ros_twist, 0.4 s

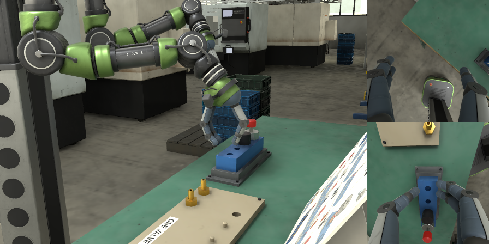R 478 -219 110, 7 -1 -100, -89 45 -7, 33, tips 0 -26 146, 12 25 147, -12 24 147. L 506 236 219, 37 7 -93, 8 -100 -4, 126, tips 0 75 145, 12 -74 147, -12 -74 147. Base. Camera 376 -1107 397, 0 97 -26, 100 -1 -3

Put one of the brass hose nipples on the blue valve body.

right_twist: {linear: {x: -0.112, y: -0.166, z: -0.026}, angular: {x: -0.03, y: -0.11, z: -0.04}}
right_gripper: {position: 0.034}
right_thumb: {thumb_x: 0.000, thumb_y: 0.000, thumb_z: 0.000}
right_index: {index_x: 0.000, index_y: 0.000, index_z: 0.000}
right_middle: {middle_x: 0.000, middle_y: 0.000, middle_z: 0.000}
left_twist: {linear: {x: 0.000, y: 0.000, z: 0.000}, angular: {x: 0.00, y: 0.00, z: 0.00}}
left_gripper: {position: 0.126}
left_thumb: {thumb_x: 0.000, thumb_y: 0.000, thumb_z: 0.000}
left_index: {index_x: 0.000, index_y: 0.000, index_z: 0.000}
left_middle: {middle_x: 0.000, middle_y: 0.000, middle_z: 0.000}
cmd_vel: {linear: {x: 0.000, y: 0.000}, angular: {z: 0.000}}
